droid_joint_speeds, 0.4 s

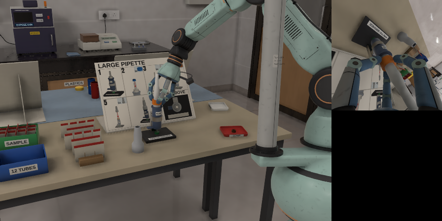R joints -46 33 89 28 48 -96, 304 496 155, -25 40 -88, -48 74 47, 33, tips 0 -22 146, 22 13 146, -22 13 146. Torso joints 220. Base. Camera -902 532 555, 94 -5 -35, -5 -100 1

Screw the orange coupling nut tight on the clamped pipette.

[-0.19, -0.28, 0.59, -0.22, -0.99, 1.58, 0.87, 0.000, 0.000, 0.000, 0.000, 0.000, 0.000, 0.000, 0.000, 0.000, 0.000, 0.000, 0.000, 0.000]
